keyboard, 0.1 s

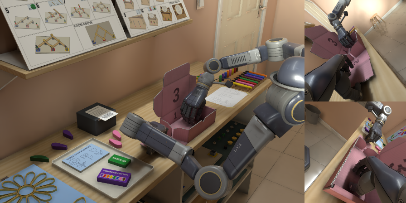R 194 709 1273, -5 100 2, -62 -1 -78, 32, tips 14 24 124, 21 72 126, 4 69 125, -12 69 122, -27 72 109. L 34 712 1071, 5 96 28, -53 27 -80, 31, tips 16 -15 107, 16 -78 108, 6 -44 74, -10 -40 66, -22 -39 59. Base. Camera 727, 1 44 90, 100 -2 0

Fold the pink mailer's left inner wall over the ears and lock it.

R> x16 L> d1 r3 x3
